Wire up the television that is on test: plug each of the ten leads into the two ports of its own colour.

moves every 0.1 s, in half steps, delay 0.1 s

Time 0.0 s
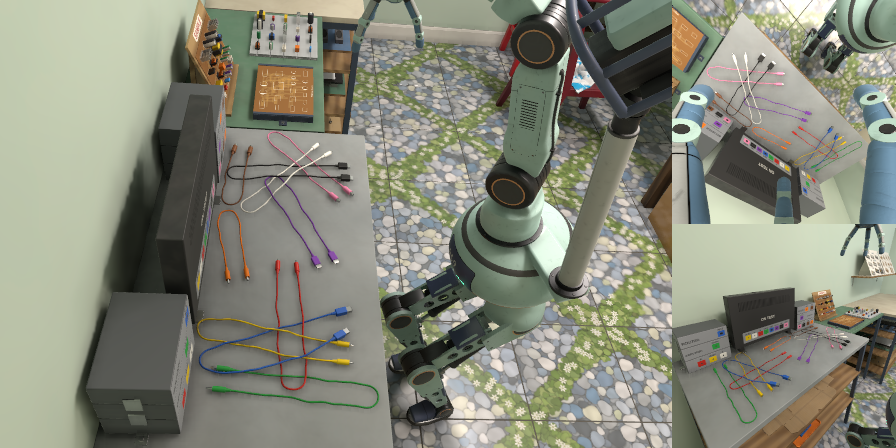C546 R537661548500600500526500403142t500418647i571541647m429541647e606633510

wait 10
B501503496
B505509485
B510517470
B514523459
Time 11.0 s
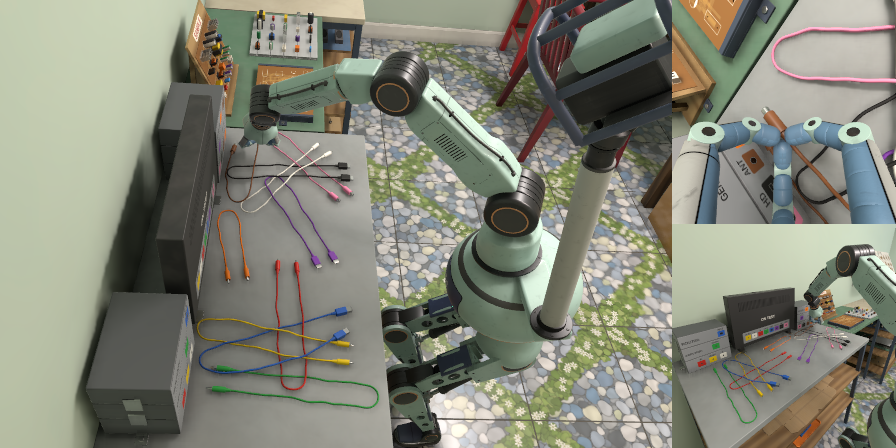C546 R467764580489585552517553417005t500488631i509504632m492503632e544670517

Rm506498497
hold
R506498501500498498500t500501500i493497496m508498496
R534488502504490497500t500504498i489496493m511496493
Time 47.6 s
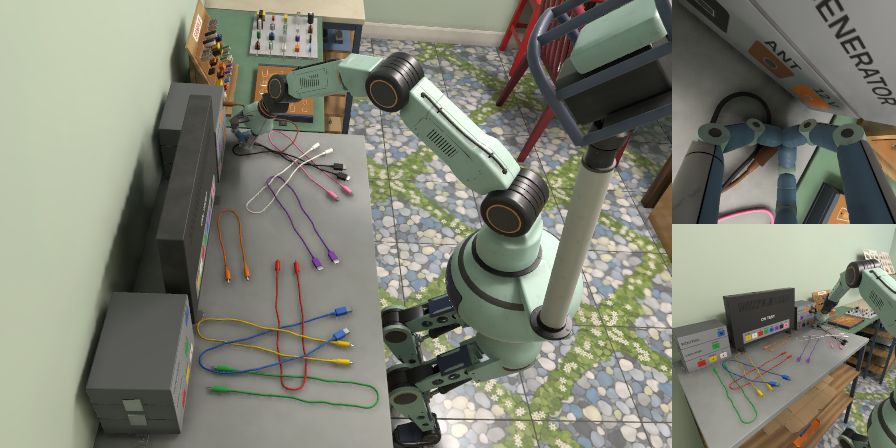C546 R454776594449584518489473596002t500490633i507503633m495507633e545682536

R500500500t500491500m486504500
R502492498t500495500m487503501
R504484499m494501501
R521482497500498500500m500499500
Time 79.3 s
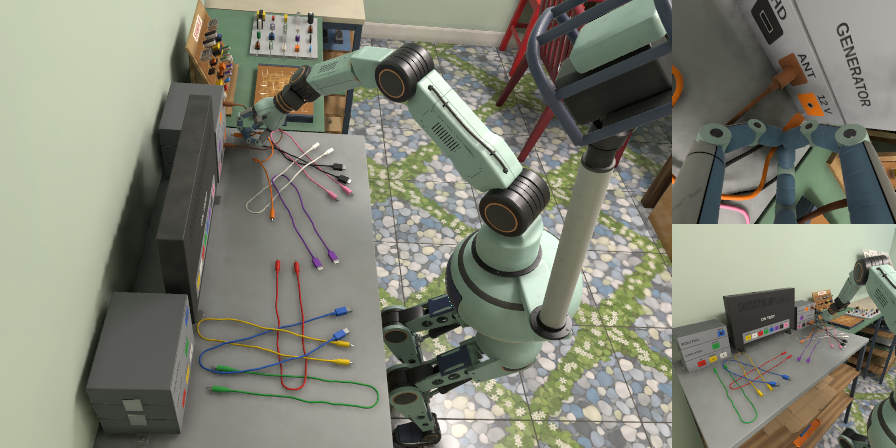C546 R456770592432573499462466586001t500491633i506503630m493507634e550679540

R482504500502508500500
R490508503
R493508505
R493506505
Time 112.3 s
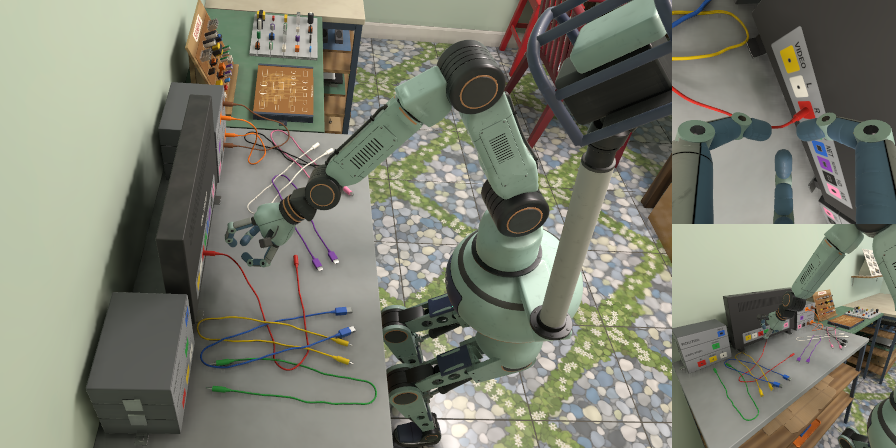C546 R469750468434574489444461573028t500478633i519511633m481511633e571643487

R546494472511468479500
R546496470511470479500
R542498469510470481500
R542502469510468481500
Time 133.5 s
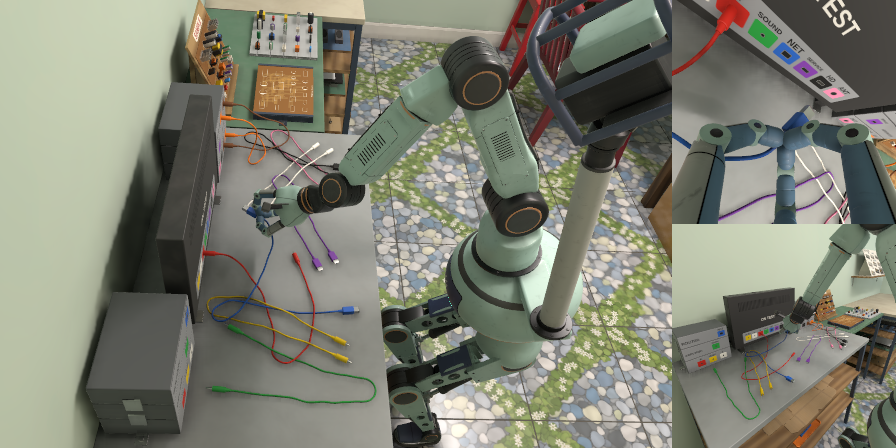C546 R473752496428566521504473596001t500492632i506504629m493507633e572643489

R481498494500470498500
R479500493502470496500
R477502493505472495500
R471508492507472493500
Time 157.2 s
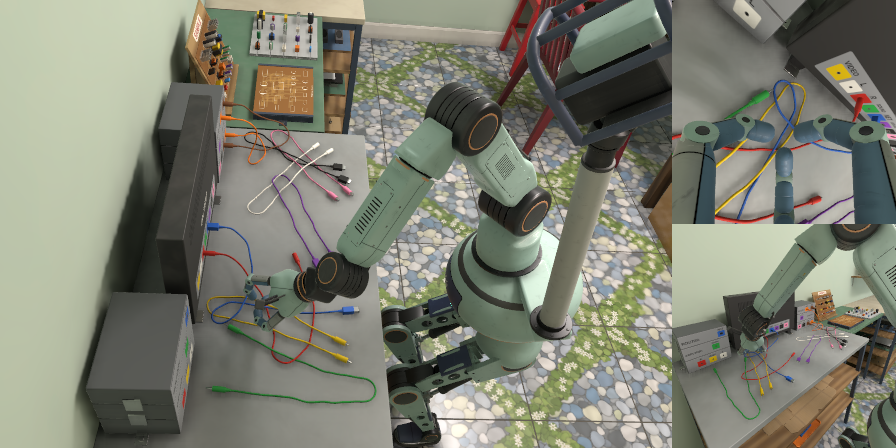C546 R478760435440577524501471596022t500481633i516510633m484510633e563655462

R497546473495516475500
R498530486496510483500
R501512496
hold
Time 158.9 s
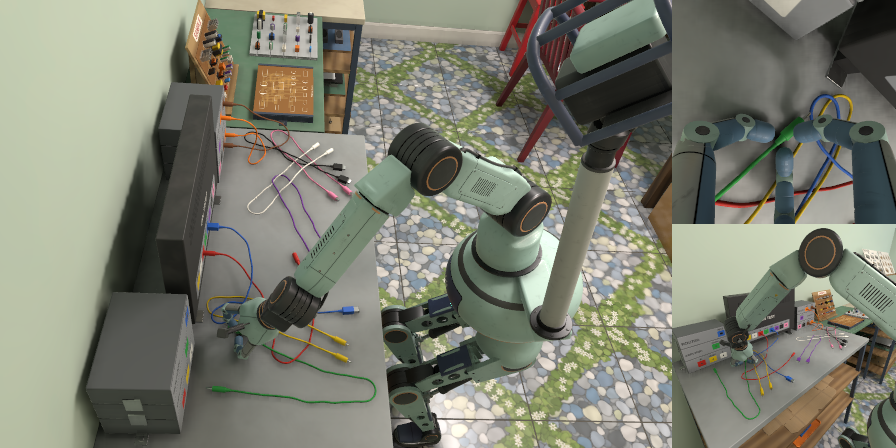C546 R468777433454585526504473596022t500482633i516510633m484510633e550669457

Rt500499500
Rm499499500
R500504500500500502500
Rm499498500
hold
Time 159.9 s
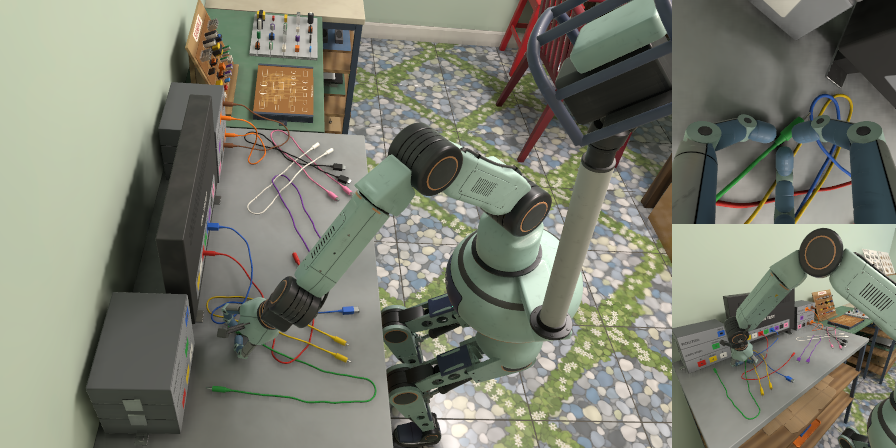C546 R468777433454585526505473596015t500485633i513508633m486509633e550669457

Rt500504500i495497500m504497500
Rt500504500i495497500m504496500
Rt500505500i500500499m504496500
Rt500505500i501501500m500499500
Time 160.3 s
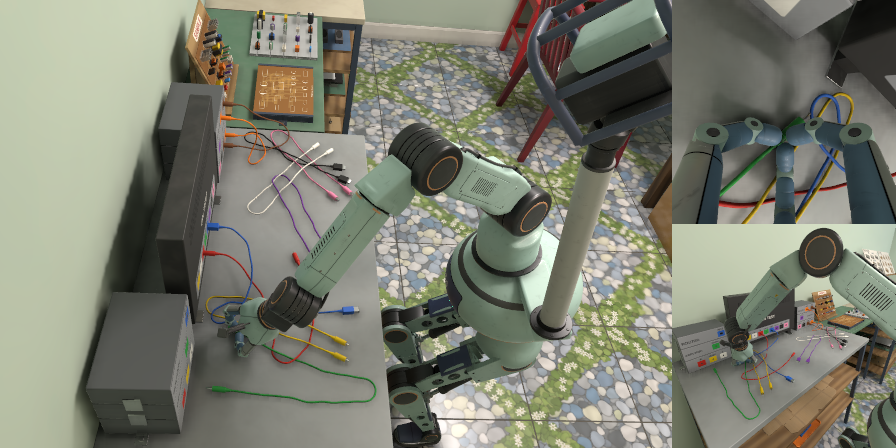C546 R468777433453585526505473596006t500490633i509505632m490507634e550669457

Rt500501499i498499499m502498498
Rt500503497i494497498m505496496
Ri493496497m506495495
Rt500504497m506495496
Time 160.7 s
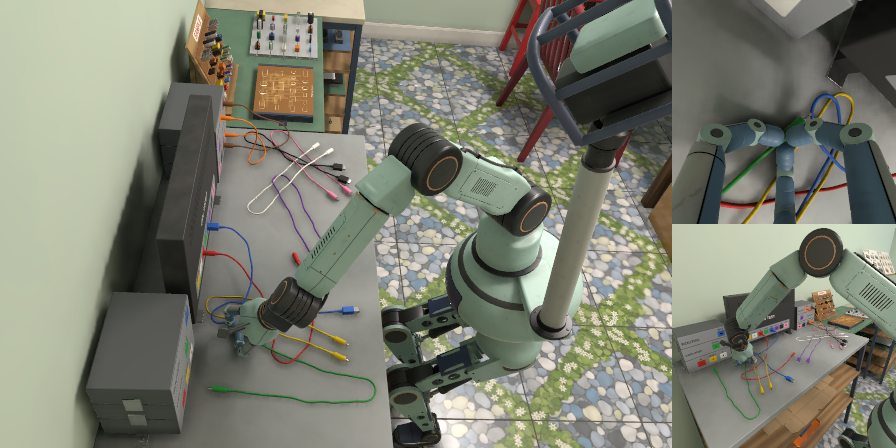C546 R468777433453585526505473596004t500491633i508505631m490507634e550669457

hold
hold
R498498500
R500490500
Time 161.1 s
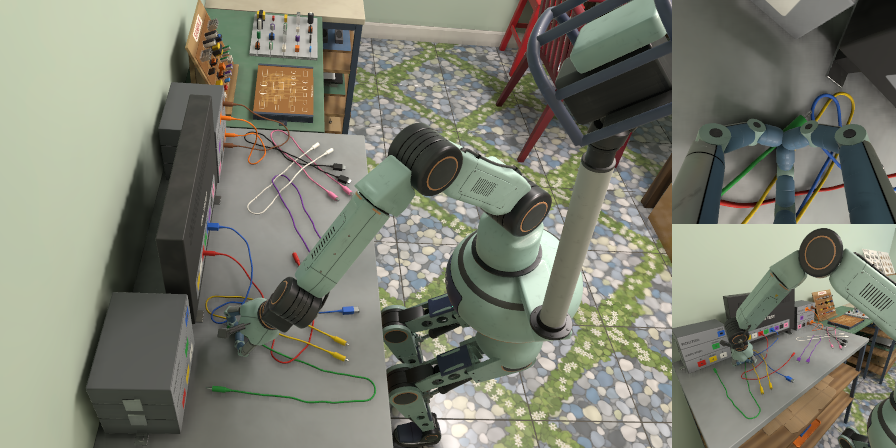C546 R468777433454585526505473596002t500491633i505503630m492507633e550669457

R500482500
R502478500t500503498i499499500m504496497
R506472501
R508464499
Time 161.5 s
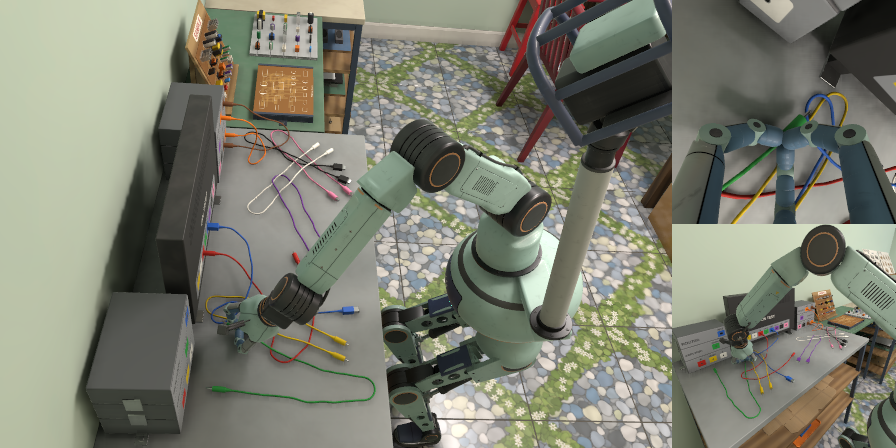C546 R468773433453585525505474596002t500491633i505503631m492507633e552666458

R512460500
R516458500
R514468500
hold
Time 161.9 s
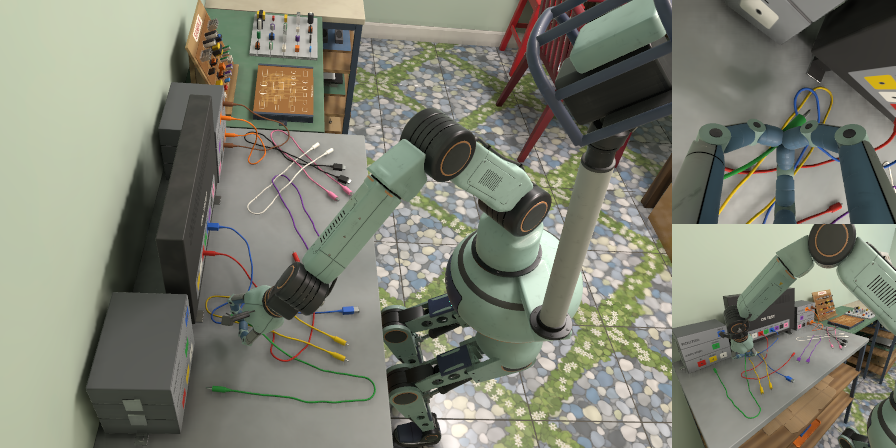C546 R471764433453585525505474596002t500491633i506503631m492506633e557661461

R502498500
R500500500
hold
R499488508501496506500t500505497i496498498m506495495
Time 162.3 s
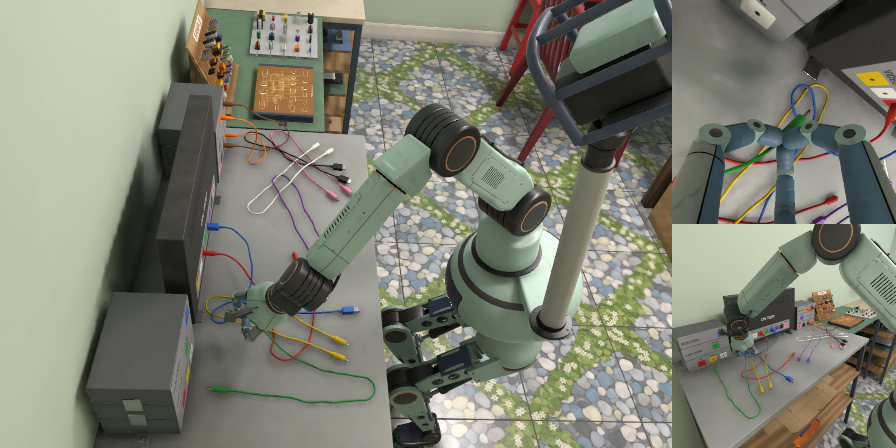C546 R472763433453585526505473596002t500491633i506503631m492506633e557660461

R499468522504486517500t500506495i494497496m508494493
R501458538505478523500
R501464553505476523500
R500474561506478519500
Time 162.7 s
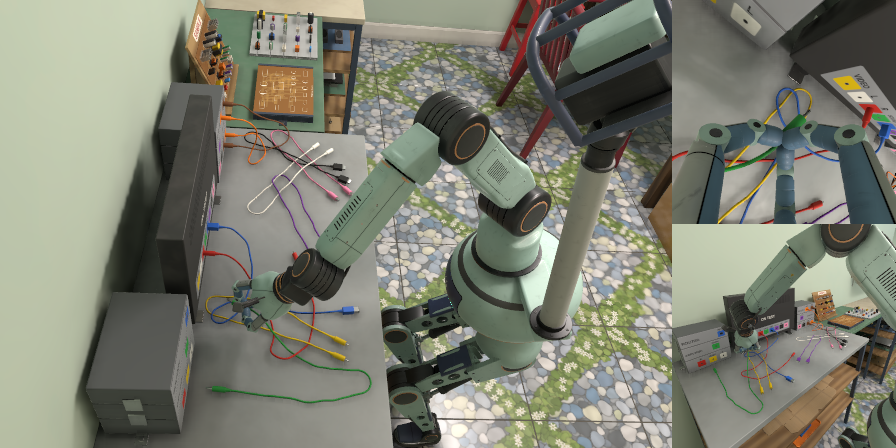C546 R472756439440577521497471596001t500491633i505503631m492506633e563652467

R500480566504480517500
R499484568502482514500
R497488570501482510500
R495490570499482506500
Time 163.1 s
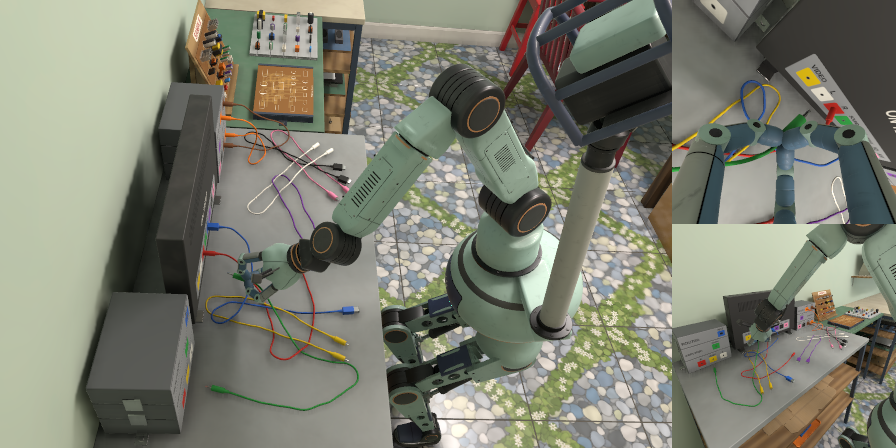C546 R471752454429569513486468594001t500491633i505503630m492506633e568646477

R495494572499484504500
R493496570500484500500
R489500567502486498500
R482508564504486497500
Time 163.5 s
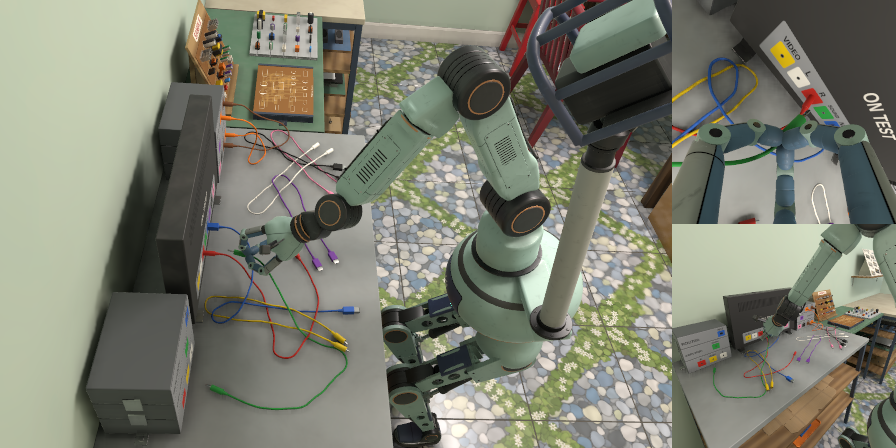C546 R470751469427568504475468591001t500491633i505503630m492506633e570644485

R472518559505486493500
R463530552505488491500
R455540537505488491500
R461536519505492495500
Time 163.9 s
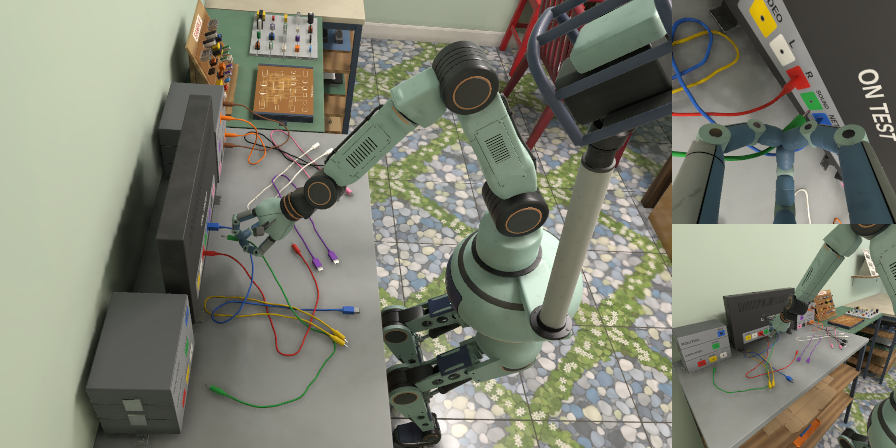C546 R463756481431572500465466587001t500491633i505503630m492506633e563648489

R481518506502496498500
hold
hold
hold
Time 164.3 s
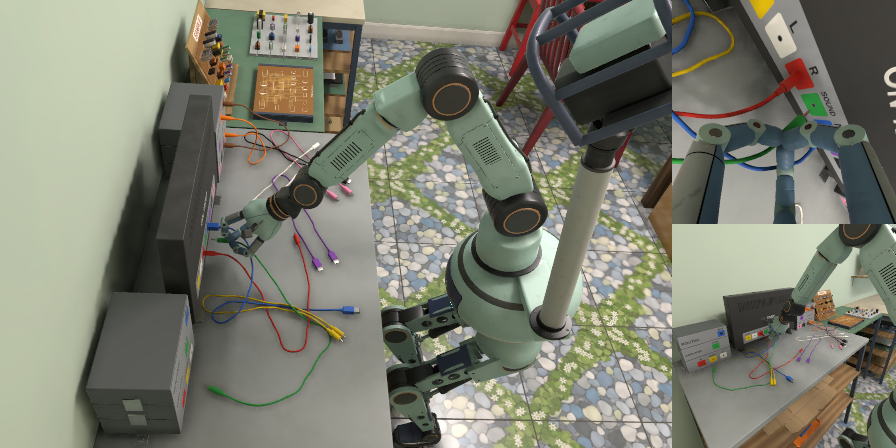C546 R459760483432573499461466586001t500491633i505503630m492506633e560650489

R500500500
R494500499
R486502500498500500500
R484504502
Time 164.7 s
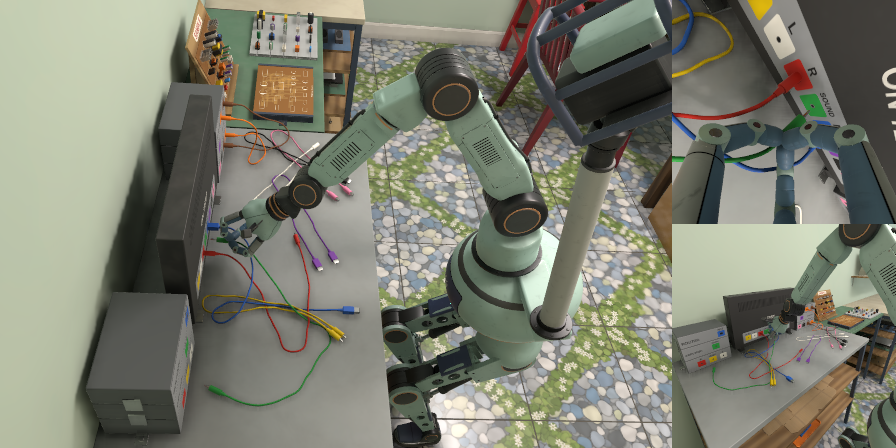C546 R458760483432573498461466586001t500491633i505503630m492506633e559651489

R487506504
R492504503
R494504503
R494504503500498502500
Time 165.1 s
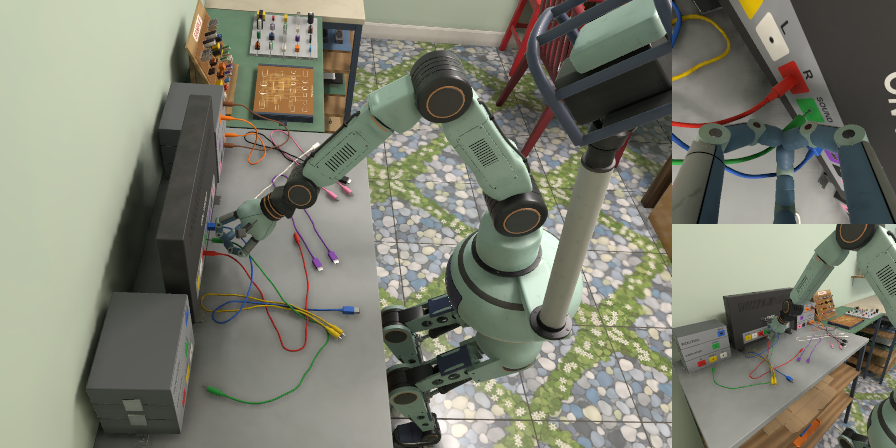C546 R456761483432573498461466586001t500491633i505503630m492506633e558652489

R494500501499498504500
R492496497499500506500
R491492495499500508500t500507495i494496496m509494493
R492494497499500508500t500508495i493496495m510493492
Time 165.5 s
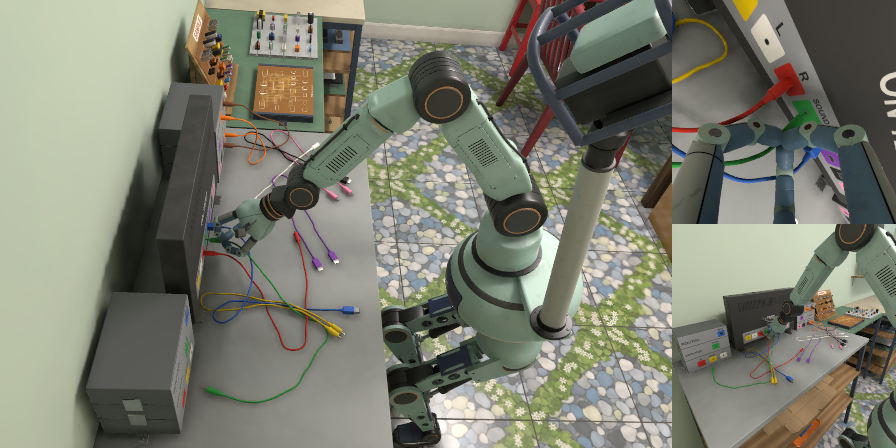C546 R454760483429570498462465586001t500491633i505503630m491506633e557653489

Rt500509494i492495494m511493491
R498498500t500508495i493496495m510493492
Rt500509494i492495494m511493491
Rm512492491
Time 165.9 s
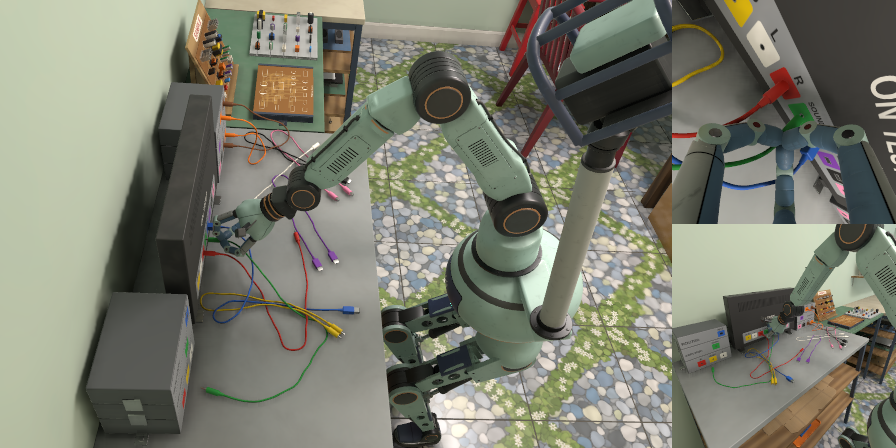C546 R454760483428569497463465586001t500491633i505503631m491506633e557653489

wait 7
Ri493495494m511493491
Rt500507495i495497496m509494493
hold
R498502500502500502500t500509494i492495494m511493491
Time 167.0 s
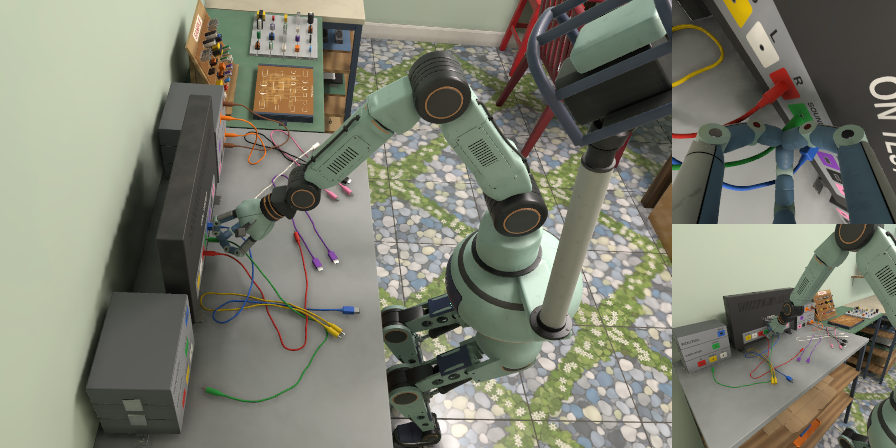C546 R454760483428569498463465586001t500491633i505503631m491506634e557653489

R494502499501500508500t500511493i490494492m513492489
R488502498500500512500t500512491i489493490m515491486
R480502499499500510500t500513490i487492489m517490485
R474500499499500508500t500515489i486492487m518489483
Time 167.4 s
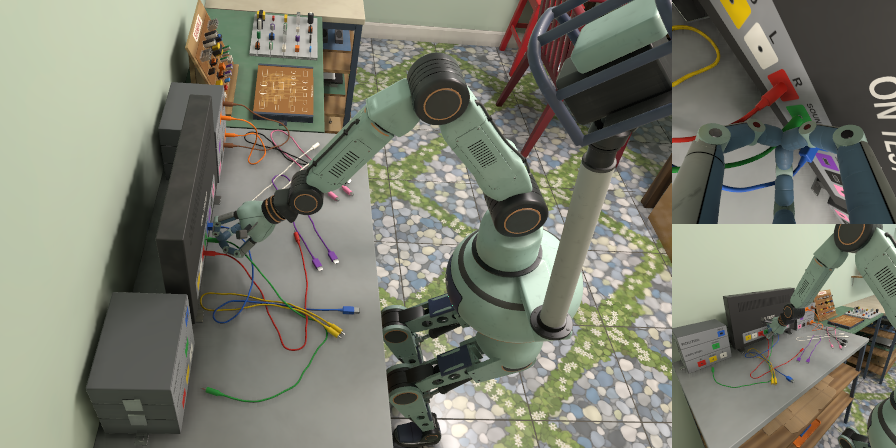C546 R452760483423564498466462586001t500491633i504503630m491505633e556654489

R470500500
R472500498
Ri487492489
hold
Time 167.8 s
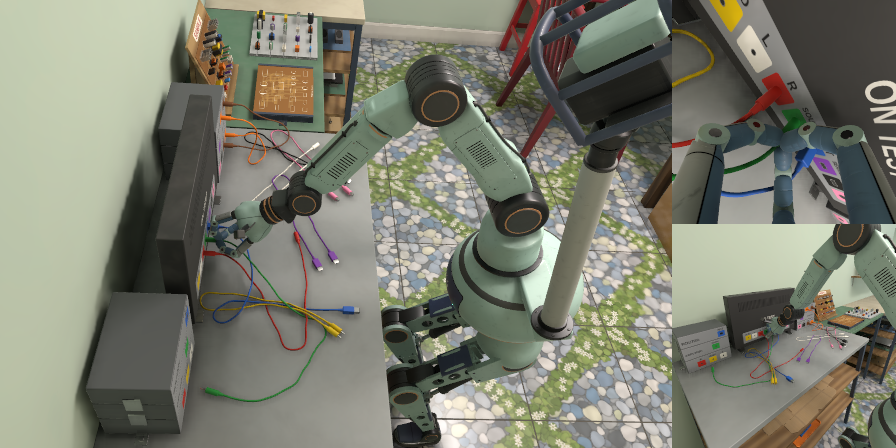C546 R452760483423564498466462586001t500491633i503503629m490505633e555655489

R476502499
hold
R480502499t500512492i490493493m517491488
R490502499t500510494i493495496m514493491
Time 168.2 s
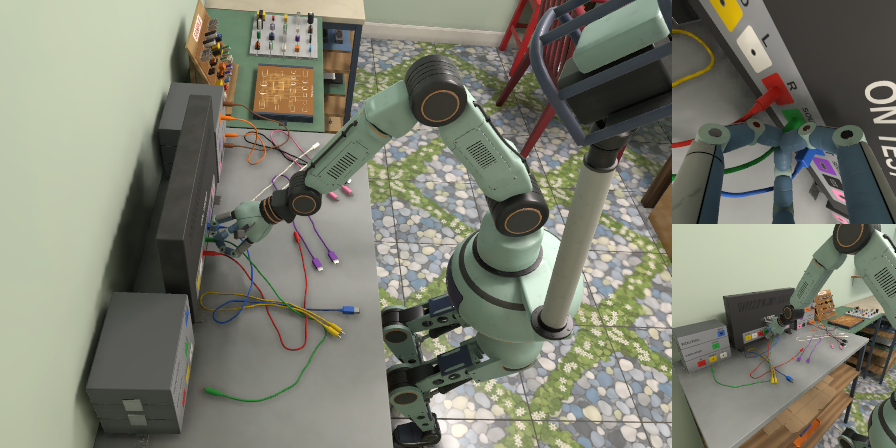C546 R452760483423564498466462586001t500490633i503503629m490505633e555654489

R498502500t500508495i496497498m511495493
R502502498t500507496i497498499m509496495
R504502499t500506496i498498499
R506502499t500500497i503500500m503498496
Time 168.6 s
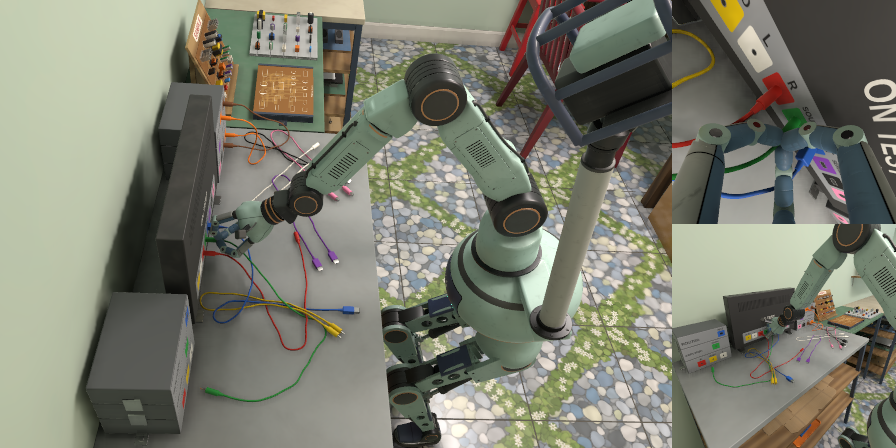C546 R452760483422563498466462586001t500491633i504503631m491506634e556654489

R506502501t500493499i509504501m496502498
R506500501t500490500i512506502m493503499
R506498499t500490500m491504500
R506498499t500492500m492504501
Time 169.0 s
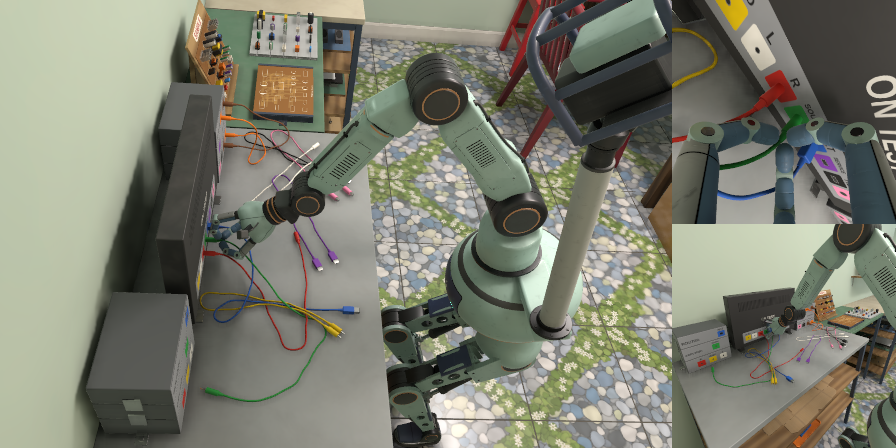C546 R453760483422563498466462586016t500483632i514508632m487508632e556653489

R508496501t500495500m493503501
R512490502t500496501
R519480496t500498501
R524468487499504504500t500499501
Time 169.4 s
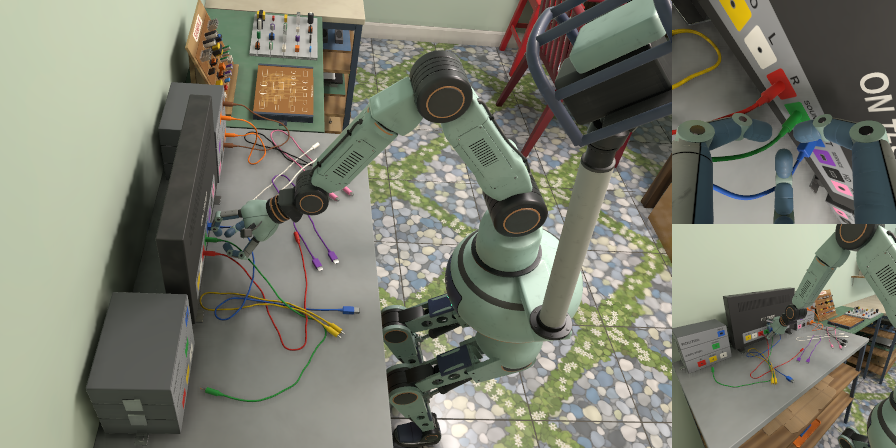C546 R456757483422563498466462586026t500478633i516509633m481511632e559651489

R528462471499506508500t500502500m500500501
R529466447499504508500t500503500m502499500
R527476429499504506500m503499500
R525486416499504504500
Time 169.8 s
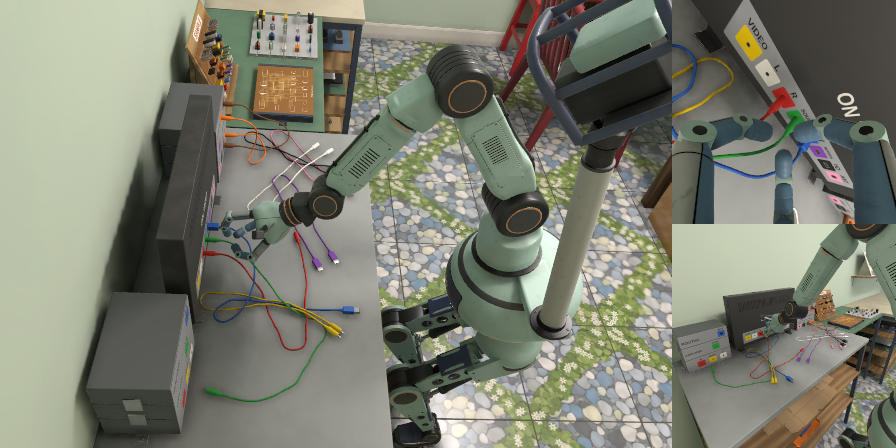C546 R462750472419559500472461588024t500480633i516509633m482510633e566646485

R520494408502504502500
R516500405502504498500
R514504403502506496500
R514508403502506496500
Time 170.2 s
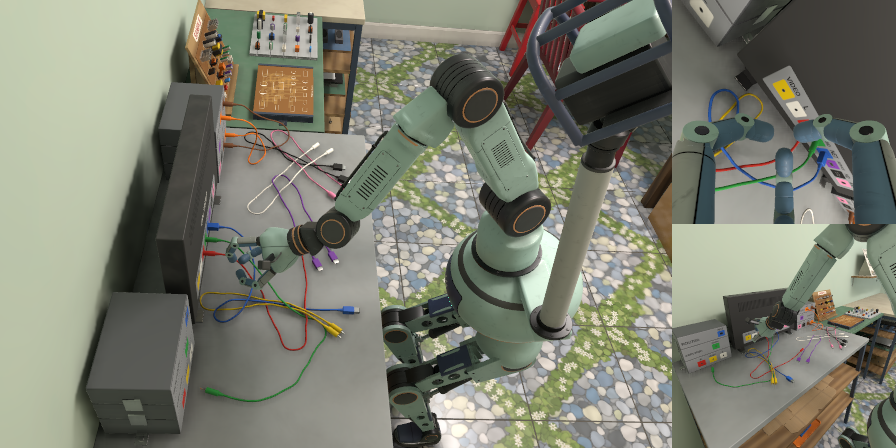C546 R466750451419559504475460588023t500481633i516509633m483510633e567647477

R512512405503506494500
R510512405501506492500
R510514405501508492500
R510516406499510490500
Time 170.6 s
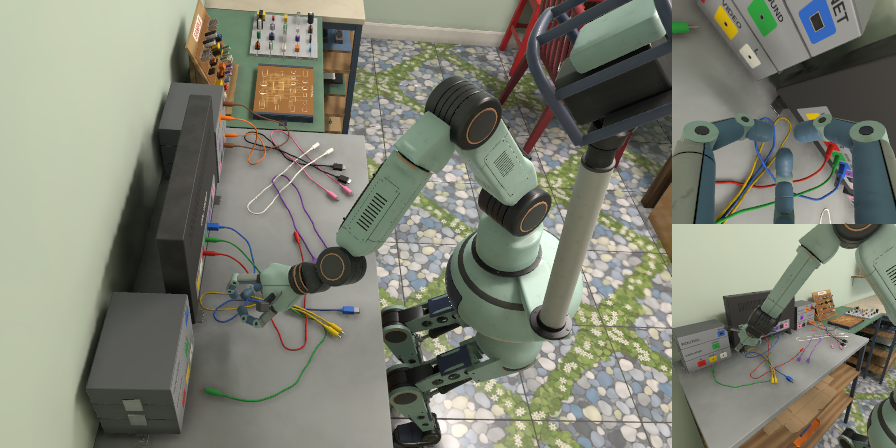C546 R469752430423563509477459588023t500481633i516509633m483510633e564652465

R508518406498510486500
R508522406498510482500
R508526408497512479500
R505532412493512477500
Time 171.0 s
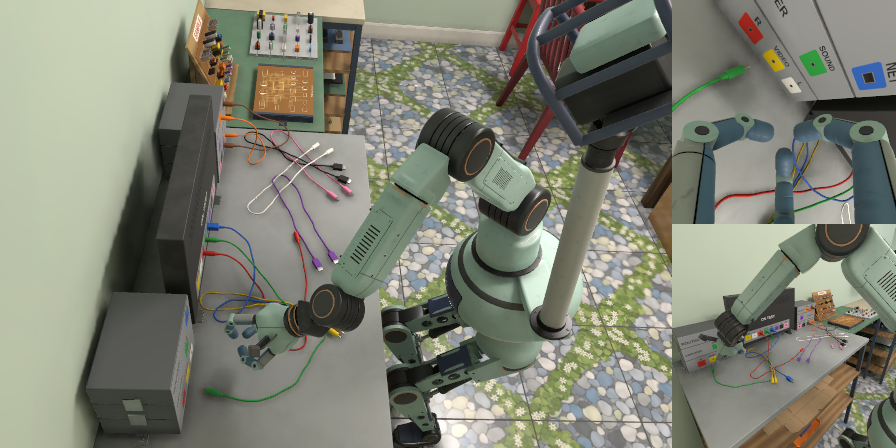C546 R471757410432572514480463591023t500481633i516509633m483510633e561661453

R501538426491512477500
R497546445489512474500
R494544465491510477500
R496526485
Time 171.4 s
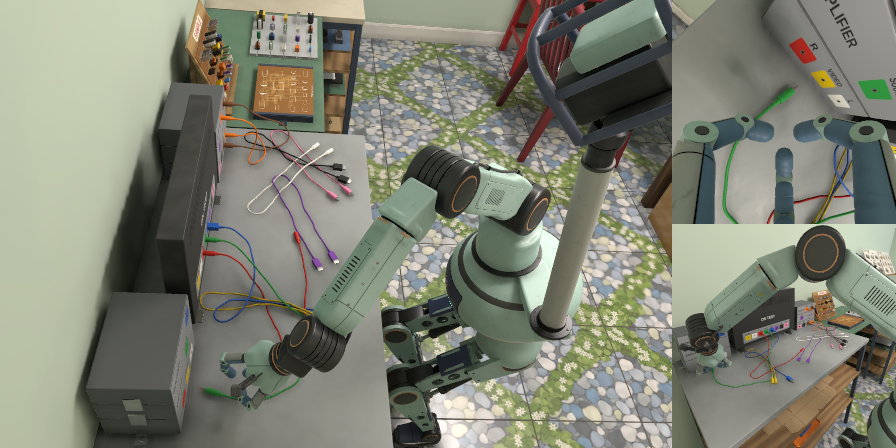C546 R471766397448584514482473594023t500481633i516509633m483510633e556673444

R498508498498502498500
hold
hold
hold
R484510502
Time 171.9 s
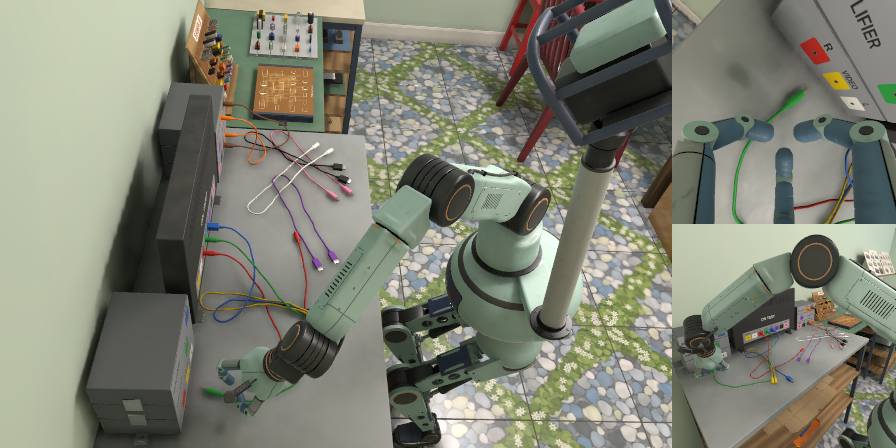C546 R471767396449585514483474595023t500481633i516509633m483510633e555674444

R465522504
R459528503
R464526501
R476526501
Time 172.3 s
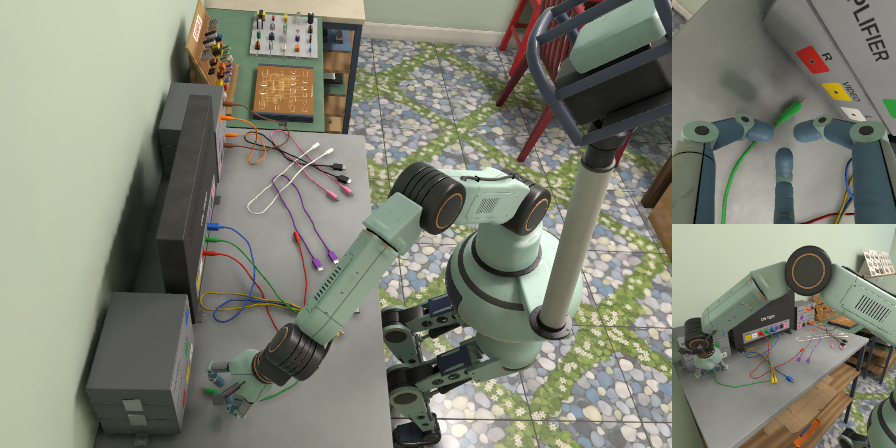C546 R464772397449585514483473595023t500481633i516509633m483510633e551681442

R486526500500500500500
R494520499
R500512500
R502508502
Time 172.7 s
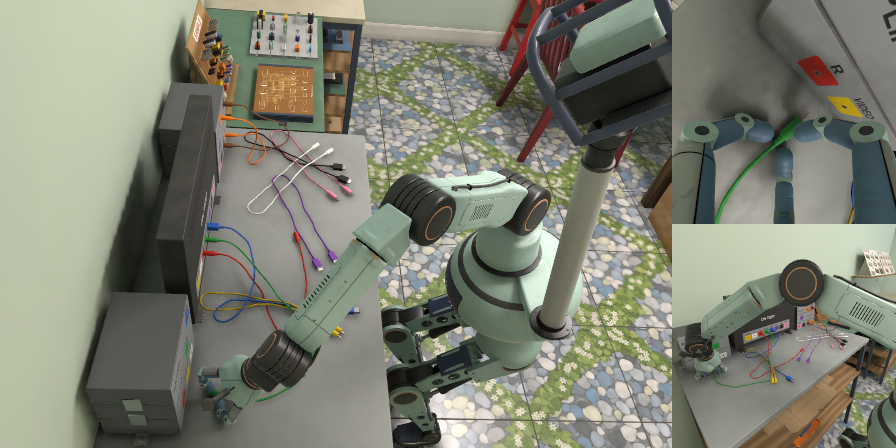C546 R461776397449585514483474595022t500481632i516509633m483510633e549685441

hold
hold
R500504500
R500502500t500504501i495497500m504497500
Rt500504500
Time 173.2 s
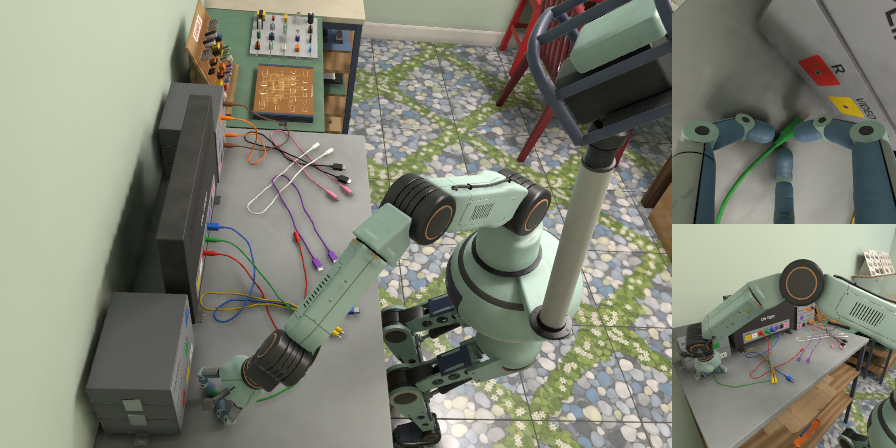C546 R461777397449585514483474595022t500481632i516509633m483510633e549685442

Rt500504500m504497500
Rt500504500i495497500m505497500
Rt500504500i495497500m505498500
Rt500504500i499500500m505498500
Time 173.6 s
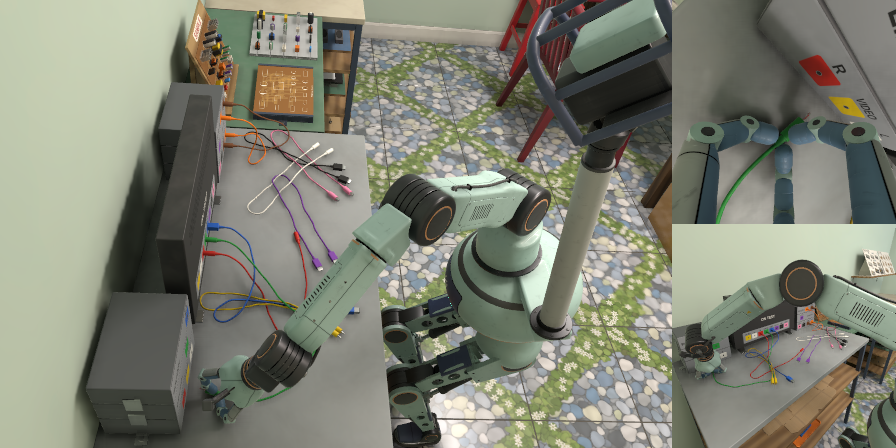C546 R461777397449585514483474595011t500486633i511506633m488506633e549685441

Rt500505500i500501499m501500499
Rt500504500m500500499
R500502500t500500499i498499499m502498498
Rt500501498i495496498m505496497
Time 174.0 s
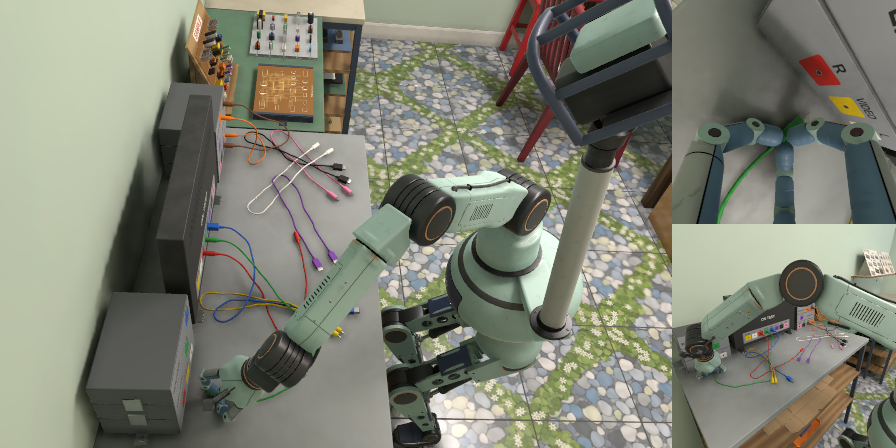C546 R461777397449585514483473595007t500491633i511507632m490507633e549685441

Rt500501497i494496497m506496496
Rt500503498i495497498m506497497
R500500500t500503497i498499500
R500494500t500504497
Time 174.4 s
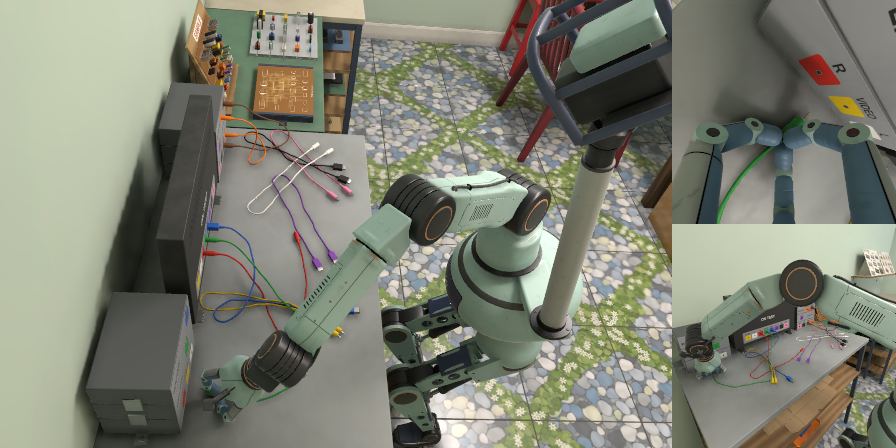C546 R462777397449585515483473595002t500490632i506503630m492506633e549685441

R502486500t500503498i502501503m503497498
R504480501t500502499i500500501
R506474501
R510466499i499499499m503497497
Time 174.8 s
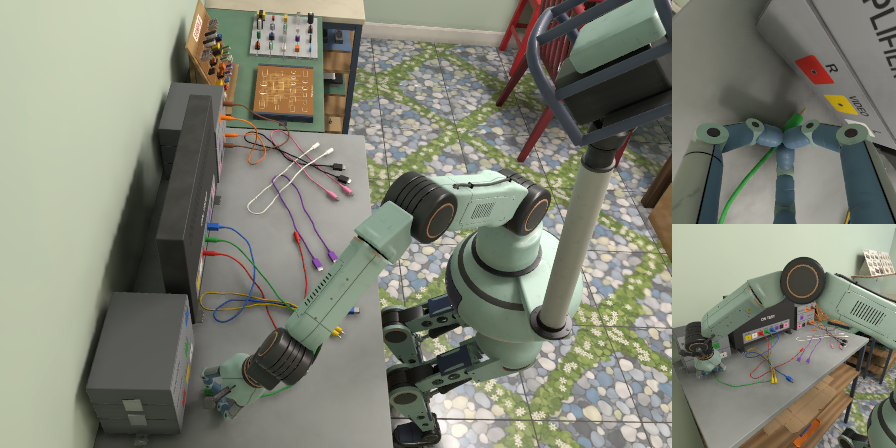C546 R462773397449585515483473595003t500490632i507504631m492506633e550682442

R516462500
R522460499i499500500m503497498
R526462499
R518476500
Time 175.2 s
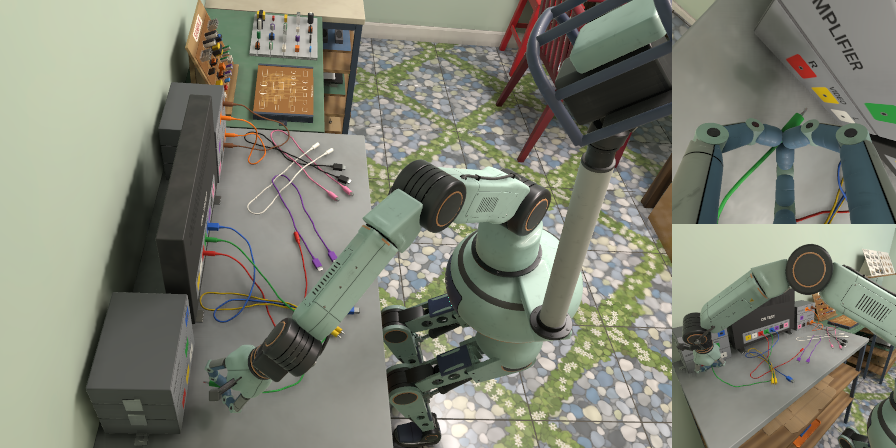C546 R466765397449585514483474595002t500490632i506503631m492506633e554675444

R506492501m503497497
R500500500t500503499
hold
R500496502500498502500t500504498i498499499m504496496
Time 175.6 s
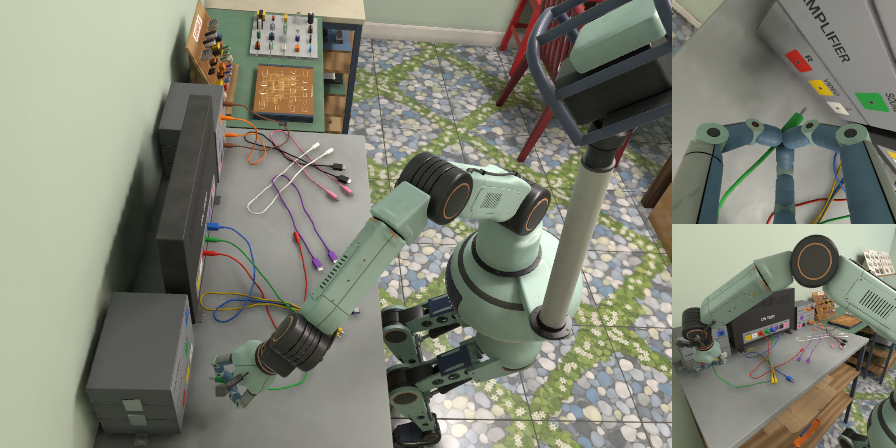C546 R468763397449585514483473595002t500490633i506504631m492506633e554674444

R498474516501490510500t500506496i495497497m507494494
R496454532502480516500i494497496m508494493
R494454546502472518500
R489468553504470519500t500506496
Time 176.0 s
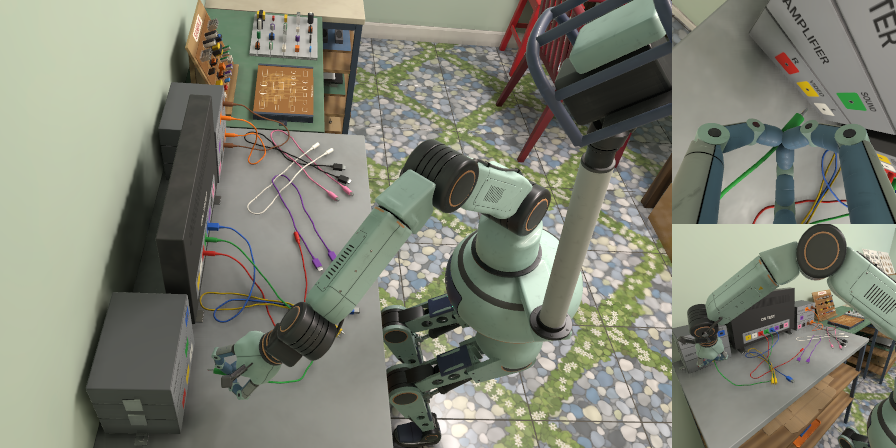C546 R467755403439579507473470592001t500490633i505503630m492506633e558664452

R476494547504474515500
R467516534503482510500
R475518519501490504500
hold
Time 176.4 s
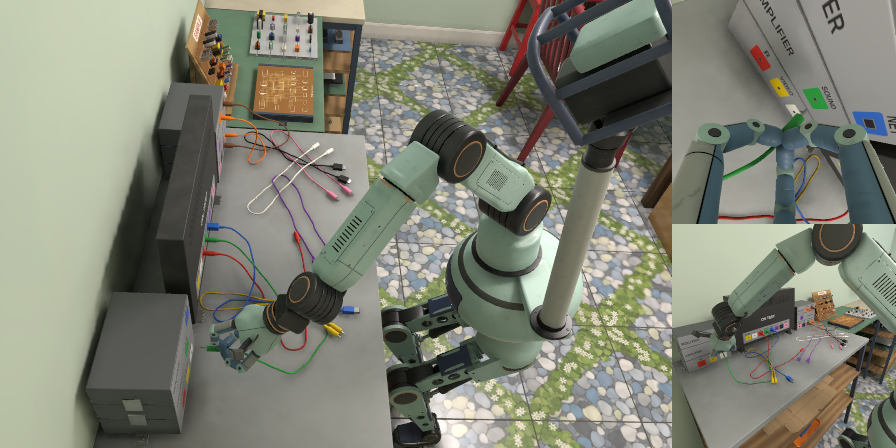C546 R461756411432573500463466586001t500490633i505503630m492506633e558661458

hold
hold
R486502496498504504500
R474502495498506504500
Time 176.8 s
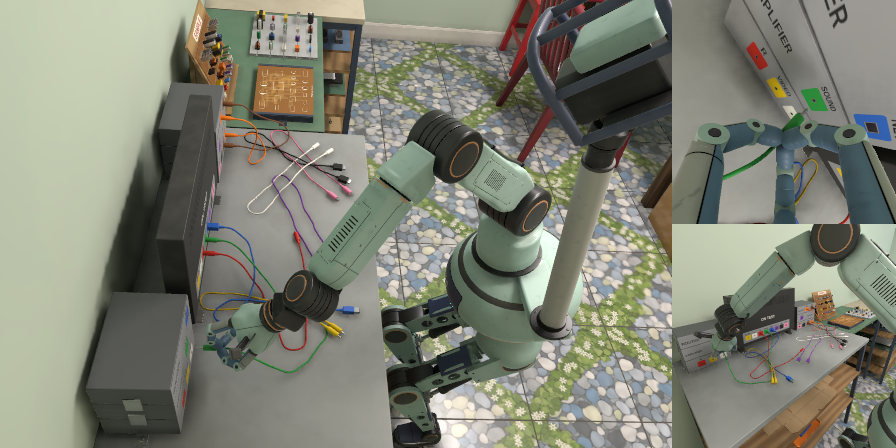C546 R461756411432573500463466586001t500490633i505503630m492506633e557662457

R478504499498504502500
R487506504
R493506505
R494504503500500502500
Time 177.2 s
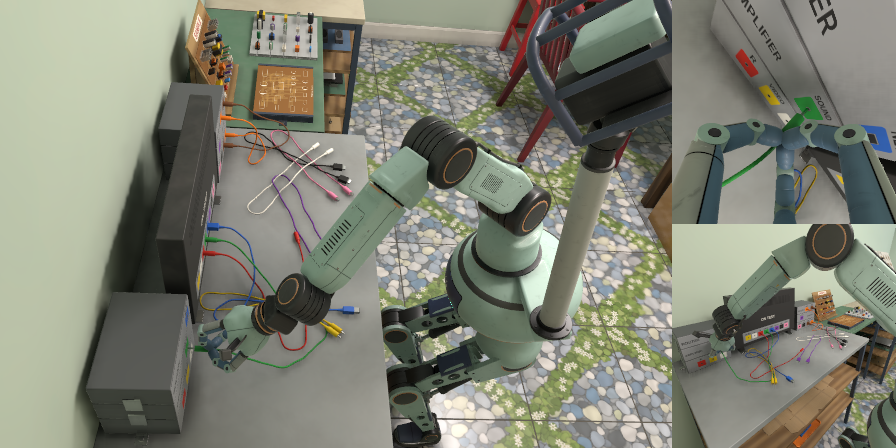C546 R457757411431572500465467588001t500490633i505503630m492506633e555664457

R494502501499500504500
R494498499499500504500
R492492497501500506500t500507496i495497497m509493493
R491490495501500508500t500507495i494497496m510493492
